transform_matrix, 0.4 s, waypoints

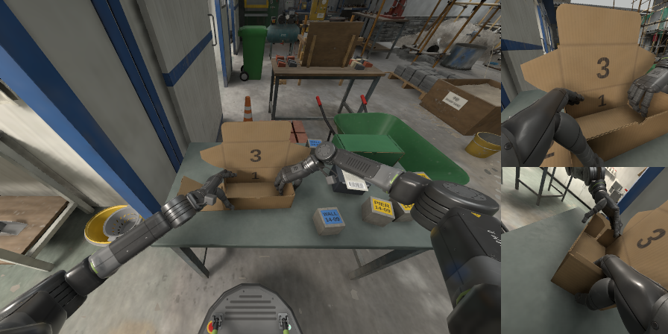R 491 -147 27, -6 10 -99, -4 99 10, 21, tips 15 29 126, 22 65 127, 4 65 123, -14 65 123, -28 69 110. L 465 65 78, 25 -63 -73, -95 -3 -31, 96, tips 14 22 117, 21 -106 124, 4 -107 125, -9 -110 121, -28 -104 102. Base. Head 0 45. Camera 92 -1 600, 68 0 -73, 0 -100 0
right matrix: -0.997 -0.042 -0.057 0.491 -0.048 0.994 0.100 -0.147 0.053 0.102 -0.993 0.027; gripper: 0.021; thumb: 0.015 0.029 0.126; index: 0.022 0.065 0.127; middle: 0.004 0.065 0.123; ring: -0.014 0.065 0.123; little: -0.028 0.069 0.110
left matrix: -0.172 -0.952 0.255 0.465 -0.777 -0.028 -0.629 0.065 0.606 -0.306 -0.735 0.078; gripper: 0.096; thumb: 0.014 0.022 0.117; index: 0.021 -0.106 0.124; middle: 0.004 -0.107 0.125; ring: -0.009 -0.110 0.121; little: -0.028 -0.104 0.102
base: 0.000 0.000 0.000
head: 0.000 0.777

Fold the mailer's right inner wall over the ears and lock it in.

right matrix: -0.998 -0.034 -0.048 0.491 -0.039 0.994 0.100 -0.145 0.045 0.101 -0.994 0.025; gripper: 0.000; thumb: 0.018 0.055 0.118; index: 0.021 0.052 0.124; middle: 0.004 0.053 0.118; ring: -0.012 0.053 0.118; little: -0.027 0.069 0.110
left matrix: -0.162 -0.958 0.238 0.465 -0.774 -0.026 -0.632 0.066 0.612 -0.286 -0.737 0.071; thumb: 0.014 0.023 0.117; middle: 0.004 -0.107 0.126; ring: -0.014 -0.108 0.122; little: -0.022 -0.097 0.105
head: -0.001 0.761
